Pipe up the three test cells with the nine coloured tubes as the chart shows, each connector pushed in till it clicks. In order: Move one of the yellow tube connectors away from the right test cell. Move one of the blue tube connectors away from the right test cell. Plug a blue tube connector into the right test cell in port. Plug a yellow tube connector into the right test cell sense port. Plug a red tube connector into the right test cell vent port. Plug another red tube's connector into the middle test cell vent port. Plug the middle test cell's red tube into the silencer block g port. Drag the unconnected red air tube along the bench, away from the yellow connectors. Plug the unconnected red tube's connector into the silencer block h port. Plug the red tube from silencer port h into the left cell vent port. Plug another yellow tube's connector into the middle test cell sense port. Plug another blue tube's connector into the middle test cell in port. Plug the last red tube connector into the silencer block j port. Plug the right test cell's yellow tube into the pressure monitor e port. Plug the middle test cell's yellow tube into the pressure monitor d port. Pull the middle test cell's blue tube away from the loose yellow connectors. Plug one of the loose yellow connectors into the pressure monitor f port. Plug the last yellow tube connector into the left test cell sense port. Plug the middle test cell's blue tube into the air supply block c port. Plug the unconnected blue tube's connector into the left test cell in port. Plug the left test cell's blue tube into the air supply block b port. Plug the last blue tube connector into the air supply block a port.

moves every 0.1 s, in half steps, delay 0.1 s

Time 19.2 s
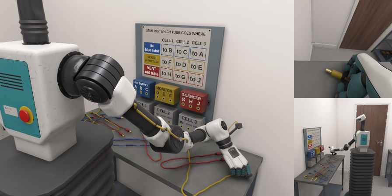C521 R606661444525596511538501407016t518525606i517569607m507543573r490540566l479539559e521599414

Rm500500497r500500497l501500497
Rt500505499i501496499m500500497r500500497l500500498
R494488497t499492503i499506503m500500502r500500502l500500503
R487458494t499489503m500500504r500500502
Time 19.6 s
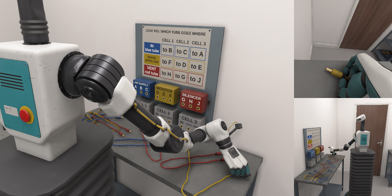C521 R606661444525596511538501407005t518533604i518562605m507543570r490540562l479539556e521600414

R481432491
R478424489t500497501r500500502
R481440493t500501500
R488466498
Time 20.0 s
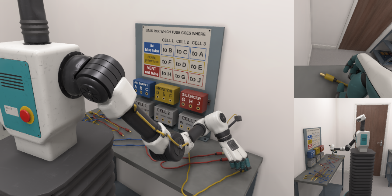C521 R602648442525596511538501407016t517524607i517568608m507543574r490540566l479539559e520603407

Rr500501500
hold
hold
R485496506501512496500t500503500i500497500
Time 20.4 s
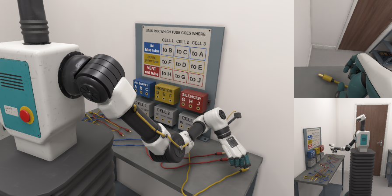C521 R602647442525596511537501407015t517525606i517568608m507543574r490540566l479539559e520603406

R468496515501522492500t500502499i500498499
R455496524500530488500t500503500i500498500
R451496527502534488500t500503499i500497499
R451496527502534488500t500501501i500499501
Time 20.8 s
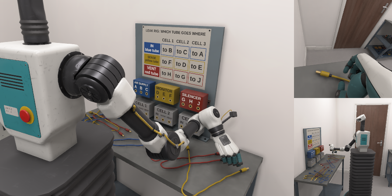C521 R595647446533594506519500402011t517528606i517565607m507543574r490540566l479539559e516604413

R455498522502532488500t500502499i500497499
R462498519501528490500t500499501i500501501
R470496514501522492500i500501500
R481496509501512496500
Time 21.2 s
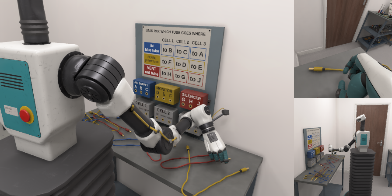C521 R588647450541591500499500400010t517529606i518565608m507543574r490540566l479539559e512603420

hold
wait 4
R496496499
hold
hold
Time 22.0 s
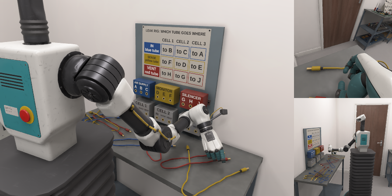C521 R587647451541591499498500400011t517529607i518565608m507543574r490540566l479539559e511603420

R498496498
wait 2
B501503500
B503510501
B506521501
B509532502
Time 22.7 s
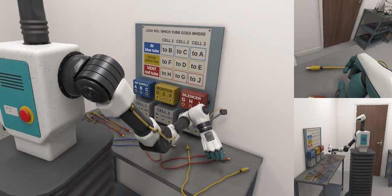C521 R585647452541591500498501400011t517529607i518565608m507543574r490540566l479539559e508603423

B511542502
B514551503
B516556503
B517560503
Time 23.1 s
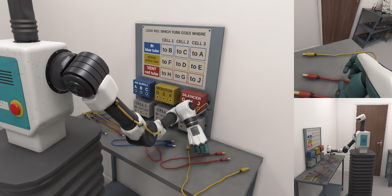C521 R568647467541591500499500400011t517529607i518565608m507543574r490540566l479539559e490603438

B517562504
B517563504
B516561503
B516558503
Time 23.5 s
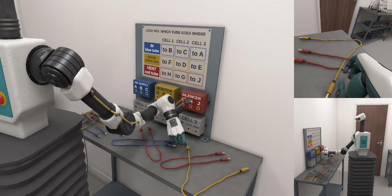C521 R543647488541591500500500400011t517529607i518565608m507543574r490540566l479539559e469603456

B514552503
B512544503
B510534502
B507523501
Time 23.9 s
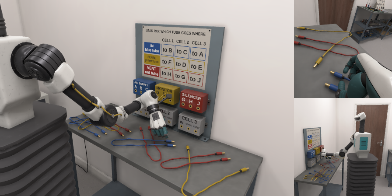C521 R527647501541591500501500400011t517529607i518565608m507543574r490540566l479539559e453603469

B503513501
hold
hold
hold
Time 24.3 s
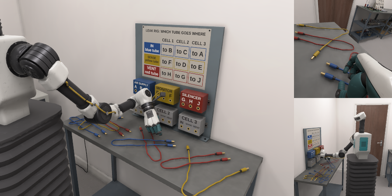C521 R524647504541591501501500400011t517529607i518565608m507543574r490540566l479539559e450603471

hold
hold
hold
hold
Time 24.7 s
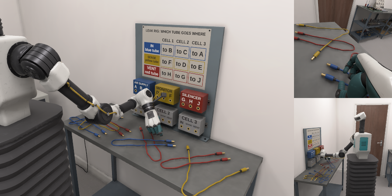C521 R524647504541591501501500400011t517529607i518565608m507543574r490540566l479539559e450603471

hold
hold
R515520492501500504500
R529542488501500508500
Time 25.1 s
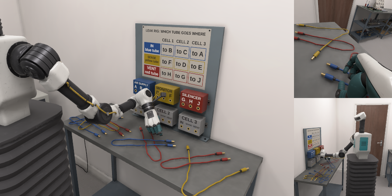C521 R524647504541591501501500400011t517529607i518565608m507543574r490540566l479539559e450602471

R533548487499500508500
R523540493499500506500
R510536497
R498532498
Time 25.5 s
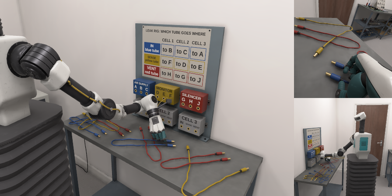C521 R530657502536593500501500400011t517529607i518565608m507543574r490540566l479539559e454597476

R494518499
hold
hold
hold
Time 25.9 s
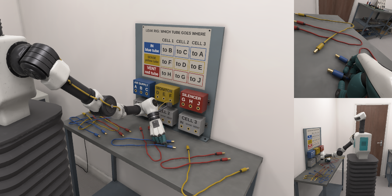C521 R530661502536593500501500400010t518529606i518565607m507543574r490540566l479539559e454596477

hold
R497502496
Ri500500501
hold
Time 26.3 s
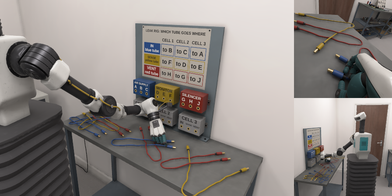C521 R530661502536593501501500400010t518529606i518565607m507543574r490540566l479539559e454596477

hold
hold
hold
Ri499501501
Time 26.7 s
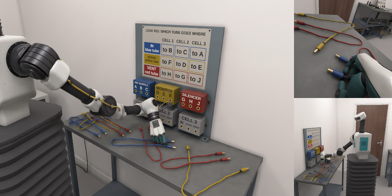C521 R530660502536593500501500400010t518529606i518565608m507543574r490540566l479539559e454596477

hold
hold
Rt500502501i500498501
Rt500505500i500495500
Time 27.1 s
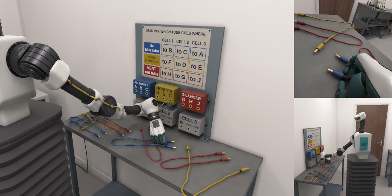C521 R530660502536593500501500400010t517529606i518565608m507543574r490540566l479539559e454596477

hold
Ri501495500
Ri501495500
Ri500498501
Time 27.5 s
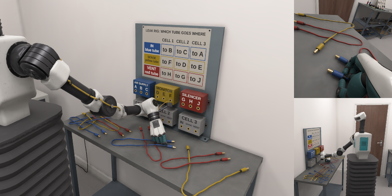C521 R530661502536593500501500400003t518533606i519559608m507543574r490540566l479539559e454596477

Ri500498499
Rt500505498i501495497m500500498r500500498l500500498
Rt501508496i502491496m500500497r500500497
Rt500508497m500500497l501500497
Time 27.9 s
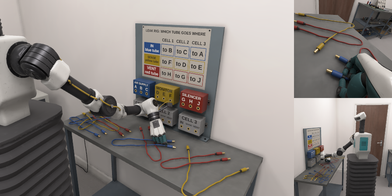C521 R530661502536593500501500400000t518535605i519556606m507544572r490540564l479539558e454596477

Rt500508497m500500497r500500497
Rt500508497i500493497m500500497r500500497l501501498
Rt500509497m500500497l500500498
Ri501492497m500500497r500500497l500500498
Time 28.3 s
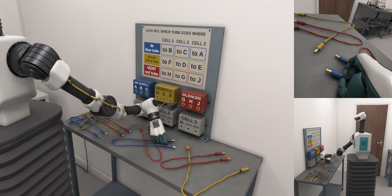C521 R530661502536593501501500400000t518536605i519555607m507544568r490540561l479540555e454596477

hold
R497494496m500500497r500501497l500501498
R499470492500498500500
R505446479500498502500m500500497l500501498
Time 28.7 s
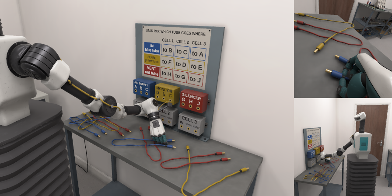C521 R530659502536593500501500400000t518536606i520555608m507544565r491541558l479540553e454597475

R519436451498498502500t501507497i501493497m500501498r499501498l500501498
R530444425496496503500t501508496i501492496
R536456410497496505500t501509495i501491495m500501499r499501499l500501499
R537464404499496504500t501508496i500493496r500502499
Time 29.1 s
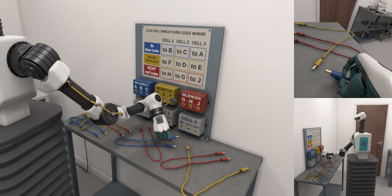C521 R536649489534594500503499400000t518536606i520554608m507545563r490542556l478542551e459602461

R539472404498496502500t500505498i499496498
R541480401496496503500r500501500
R541486401497496505500m500500501
R539490404
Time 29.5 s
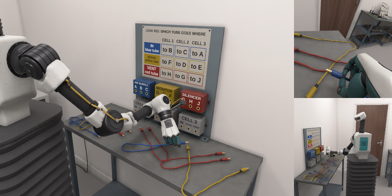C521 R544645469531595499506497400000t517535606i519555608m507545563r490543556l478542551e467601442

R541496403499496504500
R543500403497496505500
R545506403498496502500l500500501
R548512409500496502500t501506497i501494497
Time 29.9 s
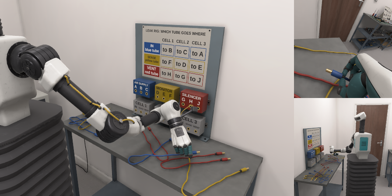C521 R554646449529596499509496400000t517535606i519555608m507545563r490543556l478542551e473595426

R553522414500494502500t501507496i501493496
R554530422502492502500t501508496m500500499l501500500
R549536435504492501500t501509495i502492495
R541540450504494501500t501510495i502491495
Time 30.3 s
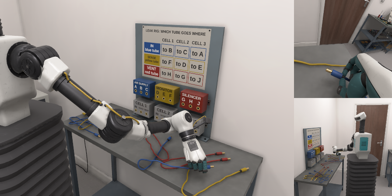C521 R565652433527596502514498401000t518536606i519555608m507545563r490543556l478542551e476590422

R524544470504494499500l500500499
R509542489
R498522498
R494506503
